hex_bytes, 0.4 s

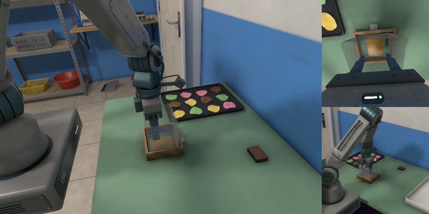R -54 385 491, 1 100 0, 17 0 -98, 63. Base. Camera 451, -5 53 85, 100 9 0

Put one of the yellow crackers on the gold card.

86F76C4128008008006CA800800800
